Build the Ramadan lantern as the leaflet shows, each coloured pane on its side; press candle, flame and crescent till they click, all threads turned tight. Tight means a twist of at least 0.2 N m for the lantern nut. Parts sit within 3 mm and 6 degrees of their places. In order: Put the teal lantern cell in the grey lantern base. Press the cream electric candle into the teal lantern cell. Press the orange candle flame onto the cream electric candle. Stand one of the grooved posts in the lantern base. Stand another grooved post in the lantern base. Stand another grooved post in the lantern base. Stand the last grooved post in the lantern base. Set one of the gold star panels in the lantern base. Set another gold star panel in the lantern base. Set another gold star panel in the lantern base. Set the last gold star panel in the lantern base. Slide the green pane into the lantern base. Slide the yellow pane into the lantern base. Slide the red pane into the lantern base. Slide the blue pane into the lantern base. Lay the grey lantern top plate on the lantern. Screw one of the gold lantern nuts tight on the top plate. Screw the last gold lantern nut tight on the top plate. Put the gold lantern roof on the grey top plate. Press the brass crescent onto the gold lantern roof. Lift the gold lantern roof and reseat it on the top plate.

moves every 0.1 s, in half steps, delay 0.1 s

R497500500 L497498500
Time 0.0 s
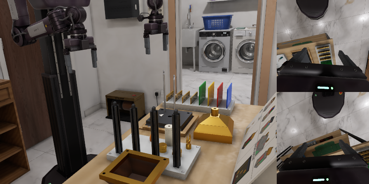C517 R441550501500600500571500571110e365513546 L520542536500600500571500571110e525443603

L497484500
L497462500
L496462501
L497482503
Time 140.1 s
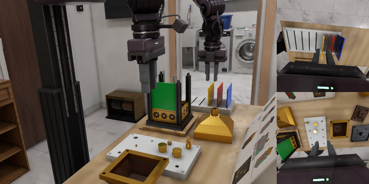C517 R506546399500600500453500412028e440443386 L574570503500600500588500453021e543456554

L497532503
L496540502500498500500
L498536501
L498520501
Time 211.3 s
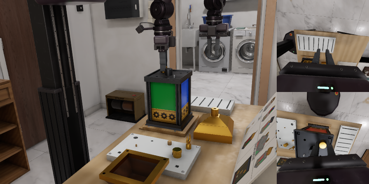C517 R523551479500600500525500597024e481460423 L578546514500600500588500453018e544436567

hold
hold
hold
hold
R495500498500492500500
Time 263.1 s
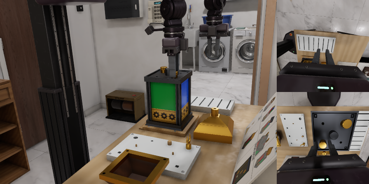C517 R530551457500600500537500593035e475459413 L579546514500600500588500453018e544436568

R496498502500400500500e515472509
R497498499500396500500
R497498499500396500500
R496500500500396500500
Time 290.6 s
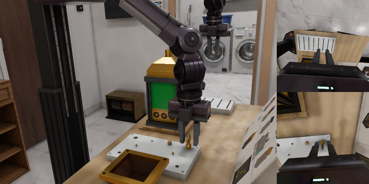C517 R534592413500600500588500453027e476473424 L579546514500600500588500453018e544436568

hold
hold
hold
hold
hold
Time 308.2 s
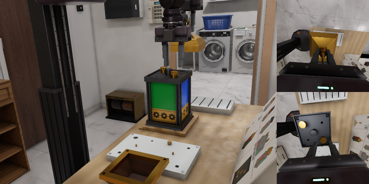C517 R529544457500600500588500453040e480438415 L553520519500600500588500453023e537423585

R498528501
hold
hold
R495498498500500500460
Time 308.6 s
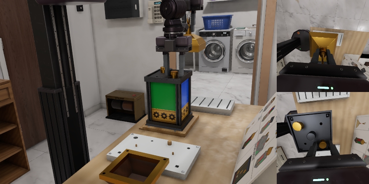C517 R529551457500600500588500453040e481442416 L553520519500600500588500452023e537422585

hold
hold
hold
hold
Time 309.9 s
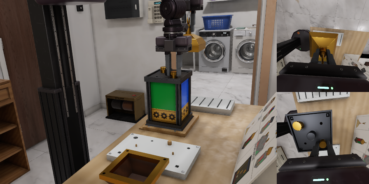C517 R529551457500600500588500453024e481442417 L553520518500600500588500452023e537423585

R497498503500546500500
R497498503500592500500
R496498502500610500500
R494498501500612500500
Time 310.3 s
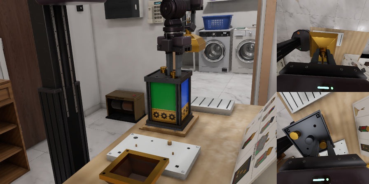C517 R530551457500600500560500420024e480445416 L553520519500600500588500453023e537423585

R494498501500612500500
R494498501502612499500 L496496500500500500500
R495498502500610500500
R495500502500604500500
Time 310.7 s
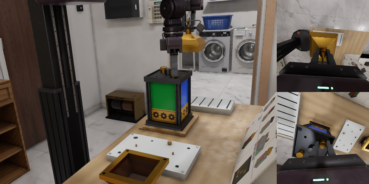C517 R529551457500600500482500402025e477452413 L553520518500600500588500452023e537422586

R497500503500566500500 L496498500
hold
hold
hold
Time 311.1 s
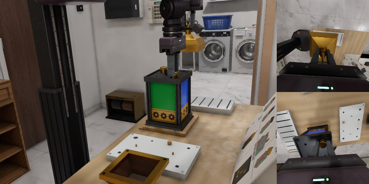C517 R529551457500600500447500415024e476456413 L553520518500600500588500453023e537423585

R499500503502504499510
hold
hold
hold
R498500501499500498500
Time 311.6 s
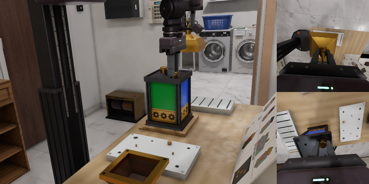C517 R529551457500600500446500416028e476456413 L553520518500600500588500453023e537423585

hold
hold
hold
hold
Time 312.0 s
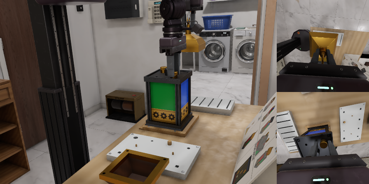C517 R529551457500600500446500416034e476456413 L553520519500600500588500453023e537423585

R497478499e504482500
R497458497e507460497 L497498497
R488444483e500446485 L490498483
R477438464e487436471 L480496461
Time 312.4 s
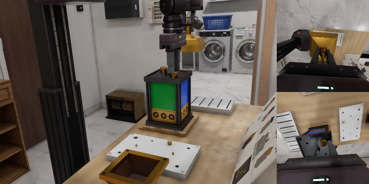C517 R529545457500600500446500416034e476449411 L553520518500600500588500453023e538422584

R464450440e467448456 L470496434
R453468420e448470444 L464498415
R447486408 L460498406502502499500
R445496404 L460498406
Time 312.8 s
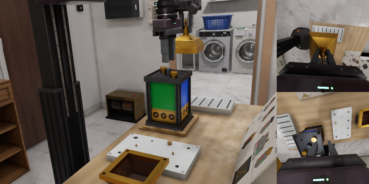C517 R521536443501600500446500416034e464440398 L547520503500600501588500452023e542421568

R445496404 L460498408499502498500e506500403
R444498407 L459498411e500502403
R445498408 L460498413498502501500e494504404
R448498414 L461500414
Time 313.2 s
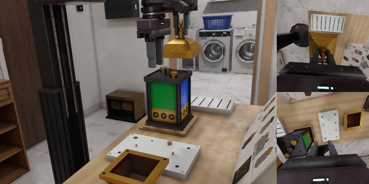C517 R511536424501600500446501416034e451439390 L539520485501600501587500451023e543421552

R460498430 L466510425500502500500
R471498452 L472520438
R485498476 L483524462
L493520484
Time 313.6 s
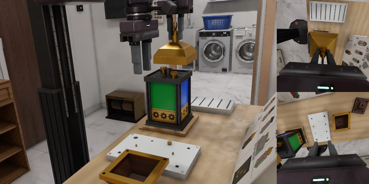C517 R502536408501600501446501416034e437438385 L532523467500600502587501450023e540424534

L499512498
hold
L497498503
hold
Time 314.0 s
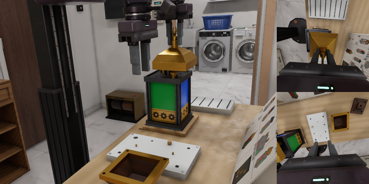C517 R502536407500600500446500416034e437438384 L531526465500600501587500450023e540427531

hold
hold
hold
hold
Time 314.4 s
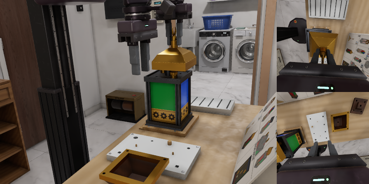C517 R501536407500600500446500416034e437438384 L531526464500600501587500450023e539427531

R501498506 L501498506
R501498506 L501498508
R501498506 L502498510
hold
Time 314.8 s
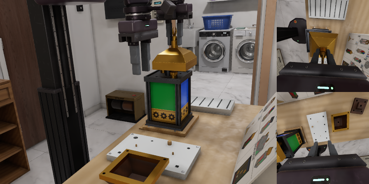C517 R502536407500600500446500416034e437438384 L531526465500600501587500450023e540427531

hold
hold
L480500514
L464506523
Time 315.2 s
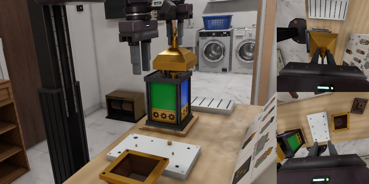C517 R502536407500600500446500416034e437438385 L532526465500600501587500450023e540427532

L470518520
L483530512e499512492
Re511494504 L492532506
L499524503
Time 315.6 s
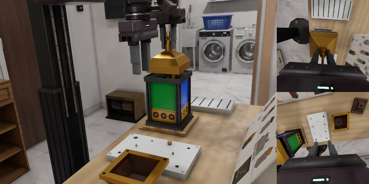C517 R502536408500600500446500416034e437438385 L526531469500600501587500450023e540429533

L501512502
L498504505
hold
hold
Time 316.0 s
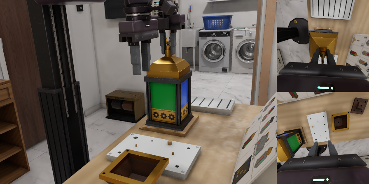C517 R502536407500600500446500416034e438437385 L526534468501600501587500450023e540430532

hold
L499500503500500500517
hold
hold
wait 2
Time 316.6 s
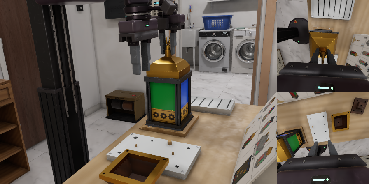C517 R502536407500600500446500416034e438437385 L526534468500600501587500450040e540430532

hold
L497496503
L498482505
L500464504
L502446510
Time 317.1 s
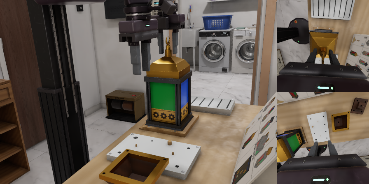C517 R502536407500600500446500416034e438437385 L526533469500600501587500450040e540429532

L509434520
L517440538
L526456556
L535478572
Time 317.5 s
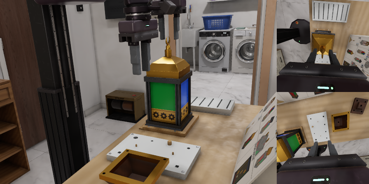C517 R502536407500600500446500416034e438437385 L529519474501600501587500450040e542421543

L542496582
L544504588e503496578
R499498503 L543504586
L540502583
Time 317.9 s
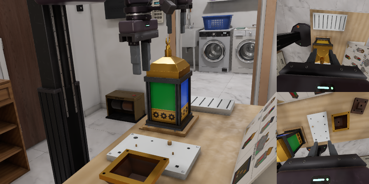C517 R502536408500600500446500416034e438437385 L537518489500600501587500450040e543421557

L538504579
L531504563
L520502544
L510500522
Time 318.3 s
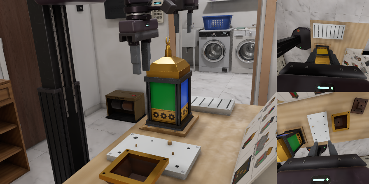C517 R502535408500600500446500416034e438437385 L546519506500600501587500450040e541422574

hold
hold
hold
L496498502
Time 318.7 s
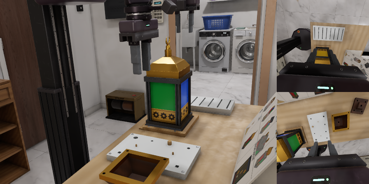C517 R502536408500600500446500416034e438437385 L547519508500600501587500450040e540422576

hold
hold
hold
hold
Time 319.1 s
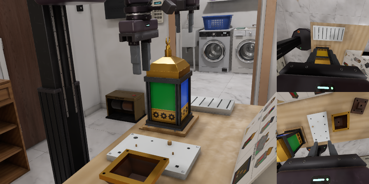C517 R502535408500600500446500416034e438437385 L547519508500600501587500450040e540422576

hold
hold
hold
hold
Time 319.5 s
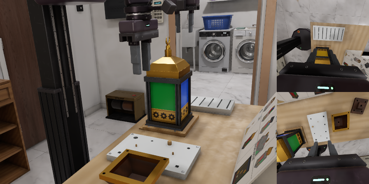C517 R502536408500600500446500416034e438437385 L547519508500600501587500450040e540422576

hold
hold
hold
hold
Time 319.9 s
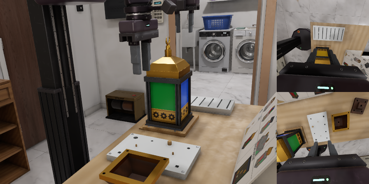C517 R502535408500600500446500416034e438437385 L547519508500600501587500450040e540422576

done
